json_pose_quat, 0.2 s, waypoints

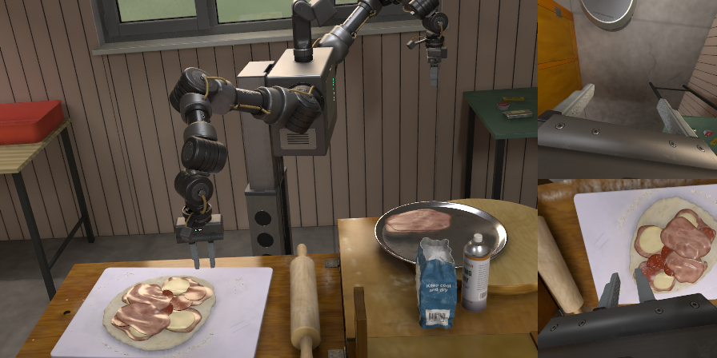R -100 -760 175, -1 -1 -100, -97 -24 1, 27. L 478 297 308, 0 0 -100, 0 100 0, 110. Base. Camera 378 -1933 978, -22 88 -43, 98 20 -9
{"right": {"position": [-0.100, -0.760, 0.175], "rotation": [0.006, 0.788, -0.616, -0.002], "gripper": 0.027}, "left": {"position": [0.478, 0.297, 0.308], "rotation": [0.000, 0.000, 1.000, 0.000], "gripper": 0.110}, "base": [0.000, 0.000, 0.000]}

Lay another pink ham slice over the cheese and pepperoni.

{"right": {"position": [-0.017, -0.736, 0.192], "rotation": [0.000, 0.854, -0.521, 0.001]}, "left": {"position": [0.478, 0.296, 0.308]}}
